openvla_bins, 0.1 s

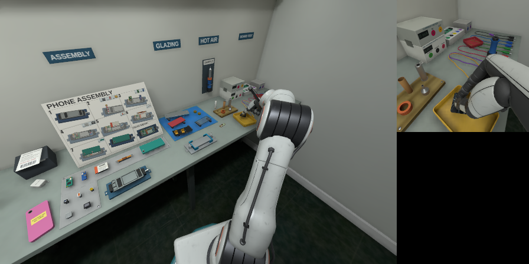R 326 -139 976, -43 38 82, 67 -47 57, 0, tips 22 56 176, 24 74 178, 9 63 90, -15 60 80, -31 60 72. Camera 581, 0 -76 -65

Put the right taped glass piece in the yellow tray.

128 131 132 128 128 128 0 128 128 128 128 128 128 128 128 128 128 128 128 128 128 128
